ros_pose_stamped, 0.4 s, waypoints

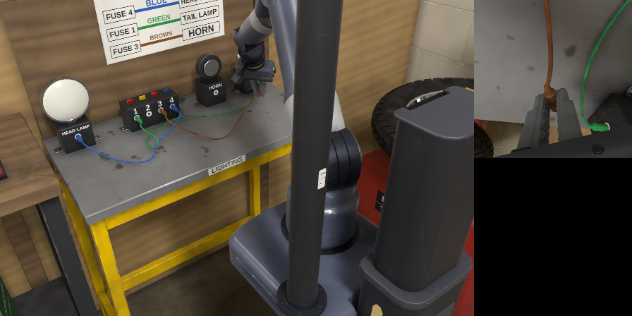R 598 -236 923, 22 -32 -92, 81 58 0, 11. Base. Camera -443 515 1541, 70 -44 -56, -55 -83 -4
pose: {position: {x: 0.5980, y: -0.2358, z: 0.9232}, orientation: {x: 0.449, y: 0.871, z: -0.091, w: 0.176}}
gripper: {position: 0.0112}
base: {forward: 0.0000, left: 0.0000, turn_left: 0.000}

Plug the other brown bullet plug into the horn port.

pose: {position: {x: 0.6322, y: -0.1854, z: 0.9291}, orientation: {x: 0.253, y: 0.947, z: -0.047, w: 0.191}}
gripper: {position: 0.0004}
base: {forward: 0.0001, left: 0.0000, turn_left: 0.000}
